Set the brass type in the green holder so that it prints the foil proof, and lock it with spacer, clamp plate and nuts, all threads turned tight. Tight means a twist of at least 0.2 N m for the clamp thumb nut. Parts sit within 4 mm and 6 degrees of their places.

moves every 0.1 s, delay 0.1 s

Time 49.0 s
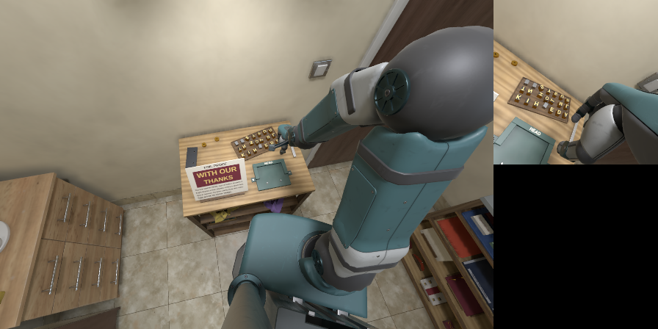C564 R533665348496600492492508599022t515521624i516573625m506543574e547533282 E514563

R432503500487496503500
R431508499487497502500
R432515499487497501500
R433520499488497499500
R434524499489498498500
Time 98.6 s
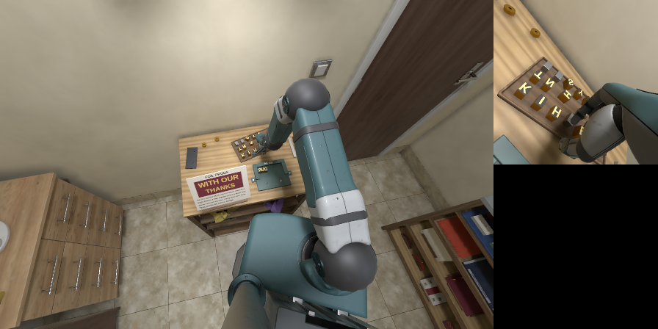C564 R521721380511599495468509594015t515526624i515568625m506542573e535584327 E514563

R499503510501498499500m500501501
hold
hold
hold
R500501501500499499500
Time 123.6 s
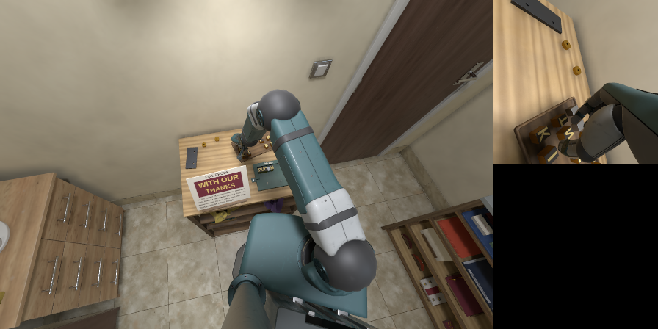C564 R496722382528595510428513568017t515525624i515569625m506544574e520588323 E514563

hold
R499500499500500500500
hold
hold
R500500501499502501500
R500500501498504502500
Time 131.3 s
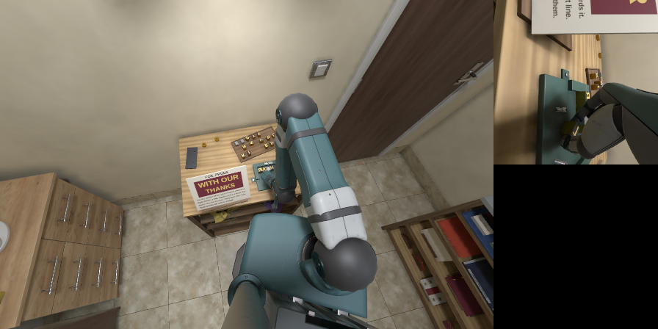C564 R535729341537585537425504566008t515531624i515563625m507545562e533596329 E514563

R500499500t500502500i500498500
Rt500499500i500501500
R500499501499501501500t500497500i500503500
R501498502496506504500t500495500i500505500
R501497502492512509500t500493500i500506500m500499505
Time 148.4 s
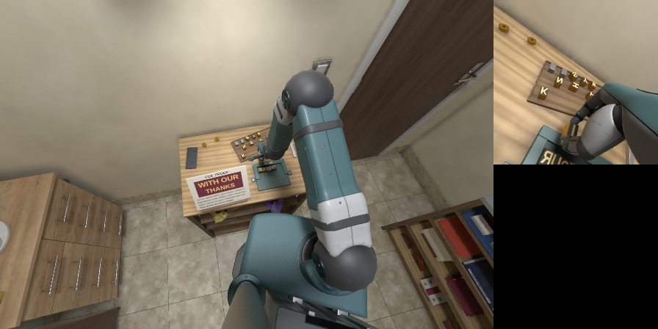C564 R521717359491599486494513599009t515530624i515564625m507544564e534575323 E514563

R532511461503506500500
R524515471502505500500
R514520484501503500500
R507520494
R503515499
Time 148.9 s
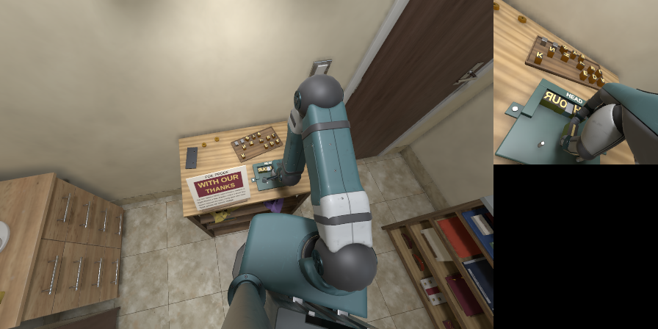C564 R534724342489599492503509600009t515530624i515564625m507545563e542582327 E514563

R501508500500498499500
R500504500500494496500
R499502500500491495500
R499501500500492495500
R499501500500494497500
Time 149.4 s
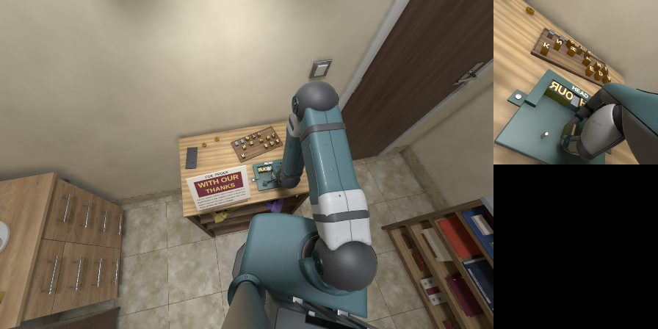C564 R535728342493599491498508600009t515531624i515564625m507545562e541586329 E514563

hold
hold
R499499500500498499500
R501498500500496497500
R512498502500497496500
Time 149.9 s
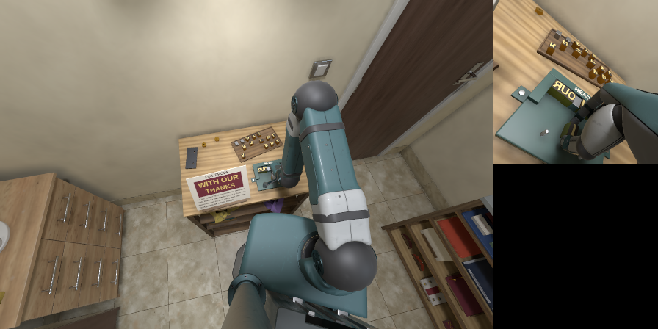C564 R535728342498600491491508599009t515530624i515564625m507545562e541586328 E514563

R523499504500499495500
R526499508500499495500
R522499512501499496500
R512499519t496507499i501491498
R503500526t488507498
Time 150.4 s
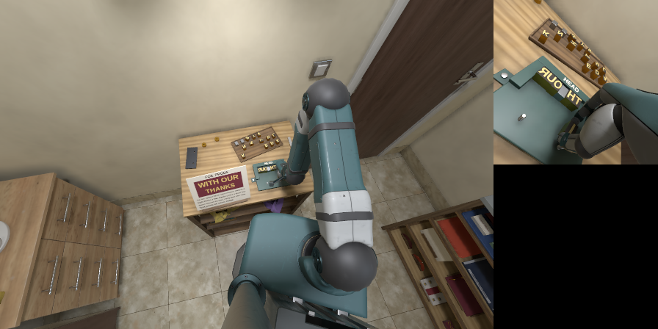C564 R544728345506599492488509599009t524530624i515563625m507545562e548584329 E514563

R498501526t491507498i501494498
R495500521t498506498i501494498m500500501
R492500514500500501500t501507498
R492500507t502508498i501493498
R494500503500500501500t502508498i501492498
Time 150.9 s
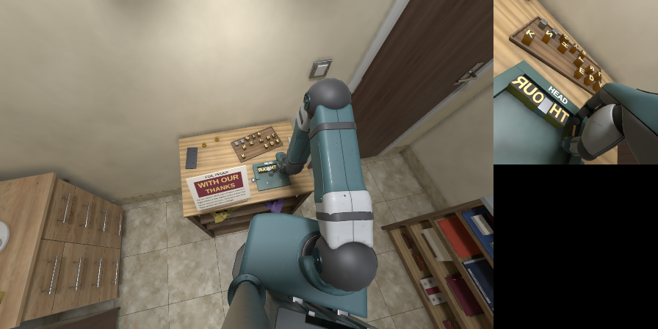C564 R544728356506599492488509599009t513530624i515563625m507545563e548585329 E514563

R495500500500500501500
Rm500500499
hold
hold
R499501500t501506499i501494498
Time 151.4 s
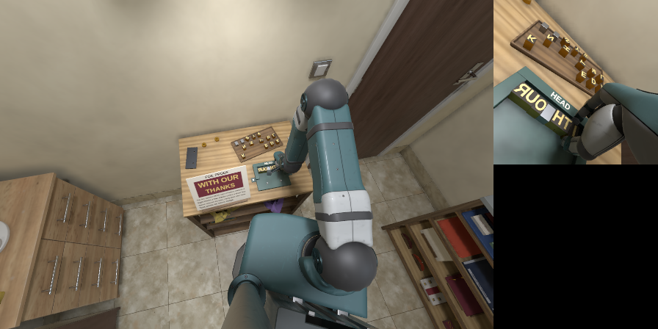C564 R541728356505600492488509599009t513530624i515563625m507545563e546585328 E514563

Rt500502500i500498500
Rt500499500i500501500
Rt500497500i500504500
R500496499
R500490499
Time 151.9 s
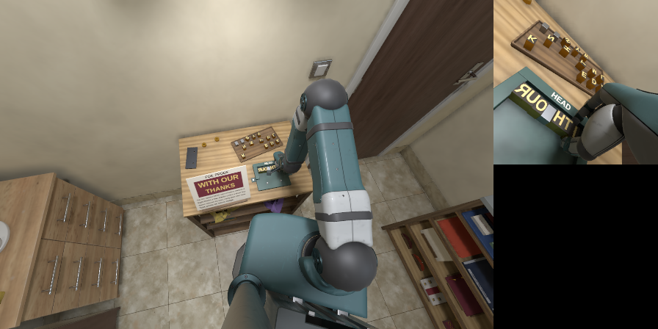C564 R541728356505600492488509599011t513529624i515564625m507545562e546585329 E514563

R499482501t501499500i500502500m500499504
R497477507501499500500t501499500m500499506
R490482522502497499500m499501507
R482490539504494499500t501499500m499500506
R476497552506492498500m500500502
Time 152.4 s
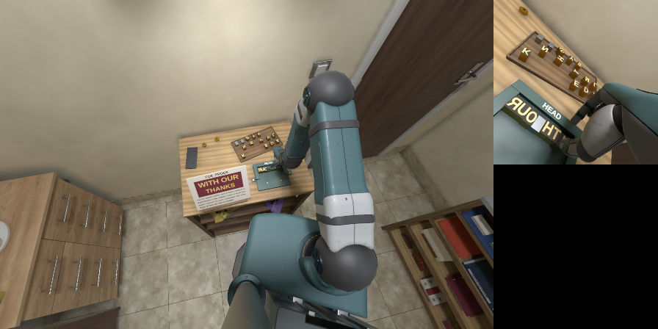C564 R539720361505600494486507599015t514526624i515568625m507544568e545578326 E514563

R473500557507491498500m500500502
R473503558508492498500m500500502
R474505556508493499500
R477507548507494499500m500500502
R481507540506495499500m500500502
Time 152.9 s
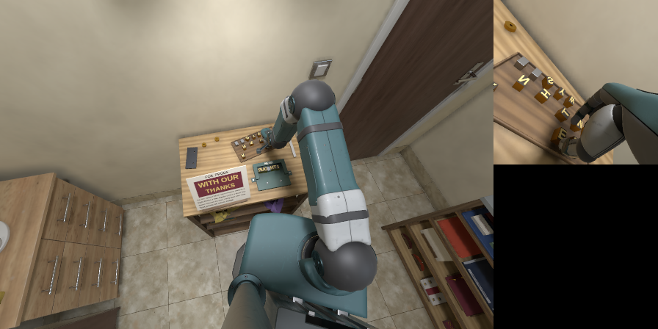C564 R526720390509599506472496596015t515526624i515568625m506544572e539586328 E514563

R486506529505497500500
R490504520504498500500
R495502511m500500501
hold
hold
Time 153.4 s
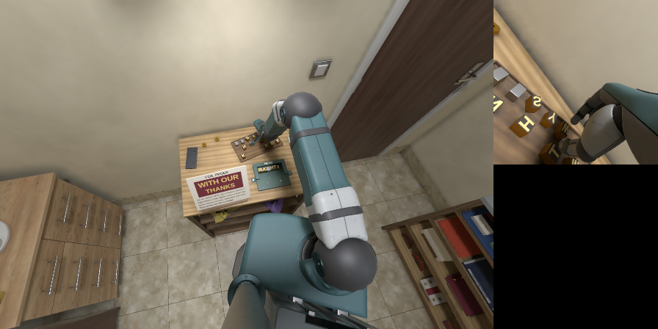C564 R519723404509599514466490594015t515526624i515568625m506544574e536596330 E514563

R500500499
R500500500i500501500
R499501502498500500500t501503500i501497500m500500499
R499503505496500499500t501499500i500501500m500500501
R499505507495500499500t501503500i500497500m500500499
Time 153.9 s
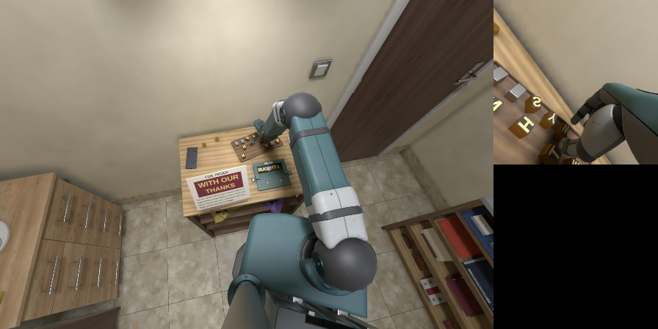C564 R519723405509599513466490594015t515526624i516568625m506544574e536596330 E514563

R500506508494500499500t500498500i499501500m500500501
R500508505496500499500t500503500i500497500m500500499
R500510502t500499500i499500500m500500501
R500510500
R500508500i500501500
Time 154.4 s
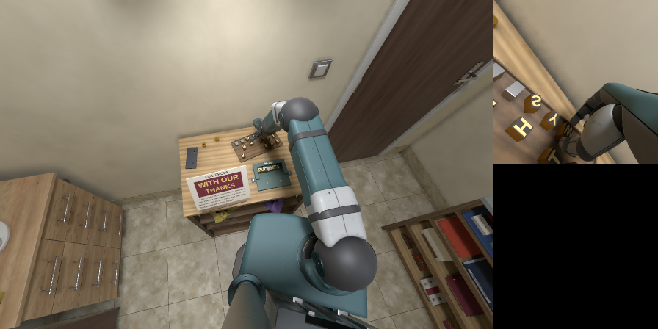C564 R519727408511599506466498594012t516528624i515567625m506544574e536601331 E514563

R500504500500500500500
hold
hold
Rt500504500i500496500
R501500498
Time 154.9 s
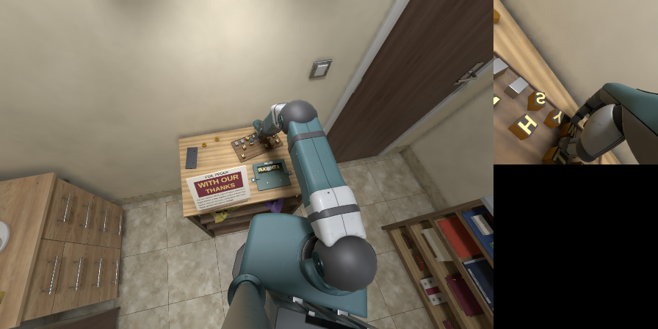C564 R519729408511599506466498594014t515527624i515568625m506544574e536603331 E514563

Ri500496500
Rt500503500
Rt499500500
Rt500504499i501494498m500500498
Rt500507498i501491497m500500497
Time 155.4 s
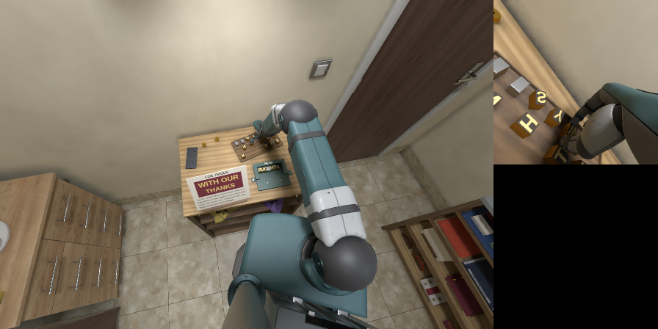C564 R519729407511599506466498594009t515530624i515565626m506544574e536603331 E514563

R500499500
R500494500t501508498m500500497
R500487499m500500497
R501477497m500500497
R502470492m500500497
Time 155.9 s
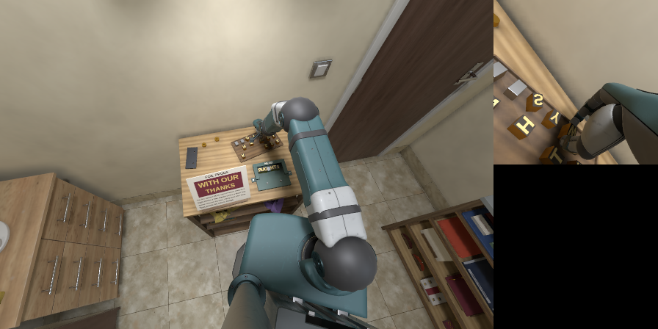C564 R519725407511599506466498594008t515530624i516563625m507544570e536601331 E514563

R506474475499500500500
R511484456498501500500m500500497
R514492443
R515496438498501500500m500500497
R516500436
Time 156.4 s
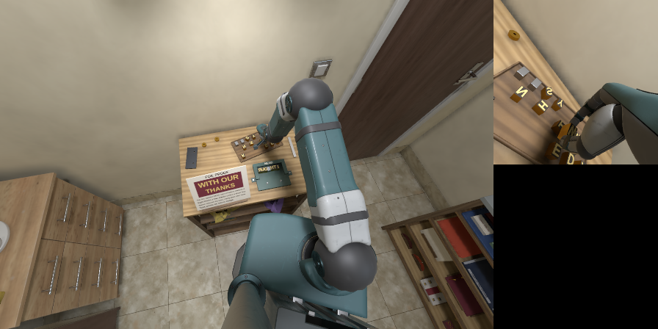C564 R524716387511599505467499594008t515530624i515563625m507544566e537583327 E514563

R516503436498500499500m500501497
R515505436497501499500
R515507437
R514509444498501500500
R512510452498501500500
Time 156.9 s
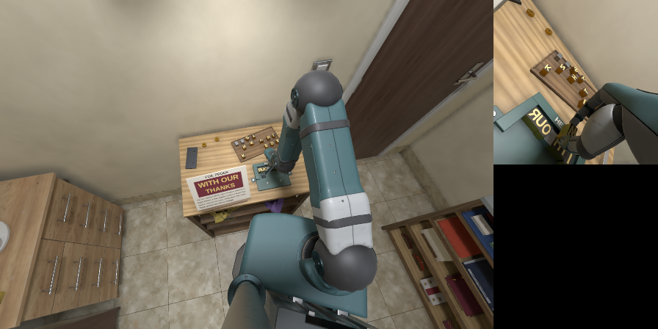C564 R532718353512599502468502595009t515530624i515563625m507545563e539576324 E514563

R508516468
R504521483
R502519494
R501513499499501501500
R501507500498508505500
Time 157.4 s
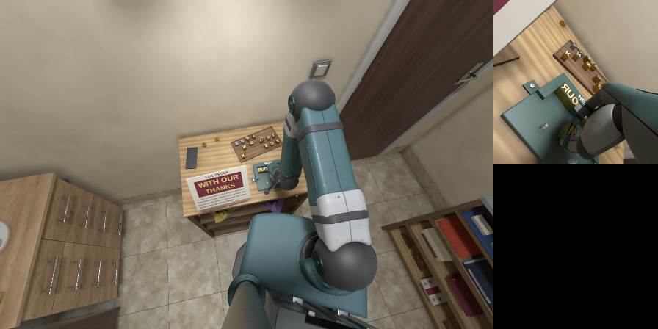C564 R535726341512599500469503595009t515530624i515563625m507545563e539585327 E514563

R502503501498515509500
R503501501498521513500
R504501500498524515500
R504502499500525516500
R504502499501525517500
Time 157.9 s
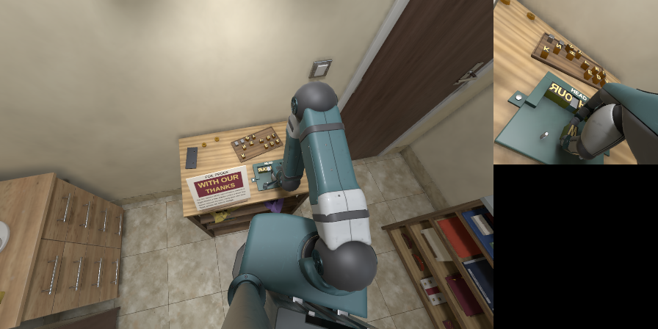C564 R535727341493600496497504600009t515530624i515563624m507545563e541587329 E514563

R504502498503525517500
R503502498504523517500
R503503498505521516500
R502503498506519515500
R501502498506515513500
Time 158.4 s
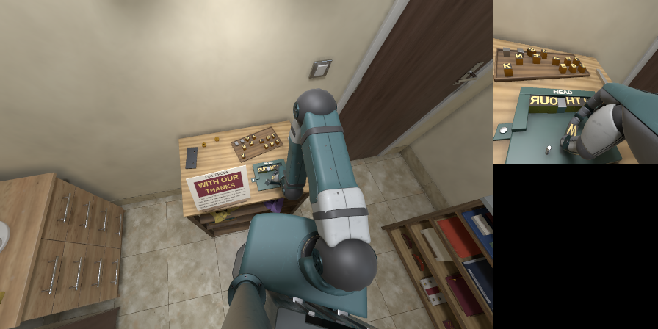C564 R535728341465593511537504593009t515530624i515563624m507545563e544594331 E514563

R501502498506511511500
R501502499504507507500
hold
hold
hold
